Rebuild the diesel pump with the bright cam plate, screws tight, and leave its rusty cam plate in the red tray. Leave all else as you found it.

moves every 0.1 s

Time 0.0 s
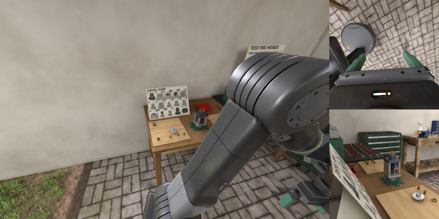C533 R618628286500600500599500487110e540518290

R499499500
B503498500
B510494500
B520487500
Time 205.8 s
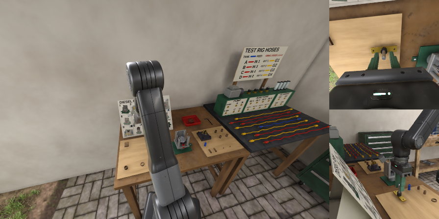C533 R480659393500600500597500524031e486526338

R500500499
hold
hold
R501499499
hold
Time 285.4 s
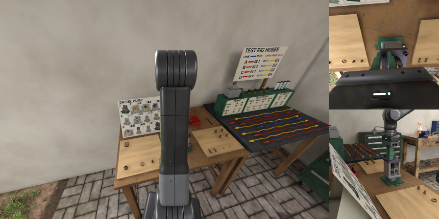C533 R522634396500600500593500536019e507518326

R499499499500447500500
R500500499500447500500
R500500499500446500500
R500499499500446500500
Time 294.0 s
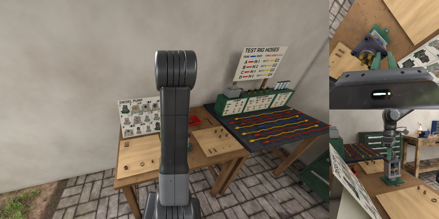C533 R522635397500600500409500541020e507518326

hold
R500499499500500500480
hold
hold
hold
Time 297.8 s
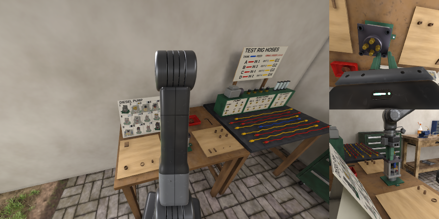C533 R522635396500600500410500456020e507518327

hold
R500499499501496500500
R500499499501477500500
R500499499500456500500
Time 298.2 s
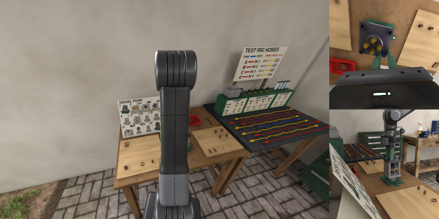C533 R522635396500600500418500442020e507518326

R500499499500448500500
R500499499500447500500
R500499499500446500500
R500500500500446500500
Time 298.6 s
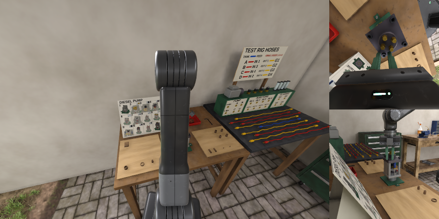C533 R522635396500600500486500401020e507518326

R500500499500446500500
R500499499500446500500
R500499499500446500500
R500500499500447500500
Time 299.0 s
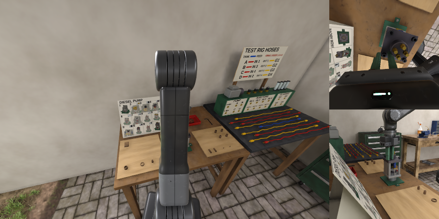C533 R522635397500600500564500423020e507518326

R500500499500447500500
R500499499500446500500
R500499499500446500500
R500499499500446500500
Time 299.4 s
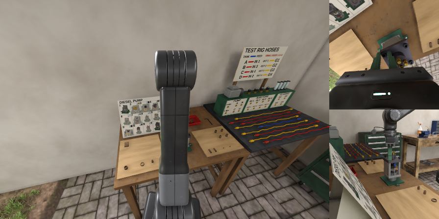C533 R522635396500600500600500495020e507518326

R500500499500446500500
R500500500501446500500
R500499500501446500500
R501499499500447500500
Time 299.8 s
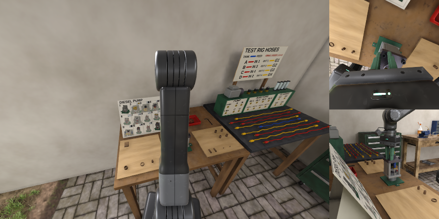C533 R522635397500600500570500571020e507518326

R500499499500447500500
R500500499500446500500
R500499499500446500500
R500499499500446500500
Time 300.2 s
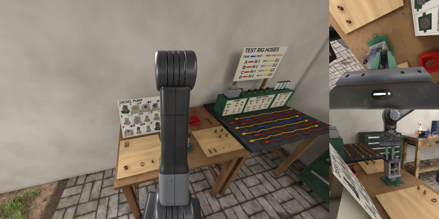C533 R522635397500600500495500600020e507518327

R500499499501446500500
R500500499501446500500
R500500499500447500500
R500500499500450500500
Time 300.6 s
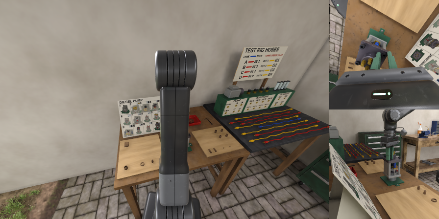C533 R522635397500600500423500564020e507518327

R500499499500469500500
R500499499500490500500
hold
hold
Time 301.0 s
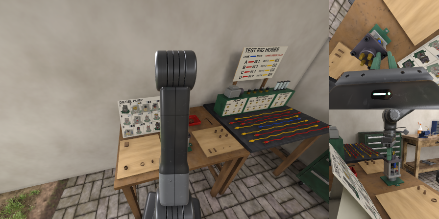C533 R522635397500600500409500540020e507518327

R500499499501500500481
hold
hold
hold
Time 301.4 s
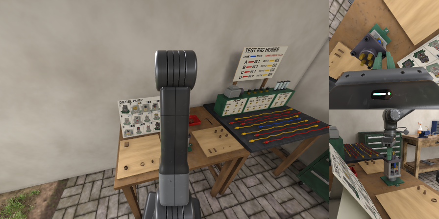C533 R522635397500600500409500540012e507518326

hold
hold
R500500499500513500500
R500500499500535500500
R500500499500549500500
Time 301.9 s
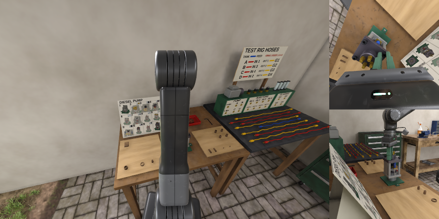C533 R522635397500600500422500562012e507518326

R500500499500553500500
R500500499500553500500
R500500499500554500500
R500500499500554500500
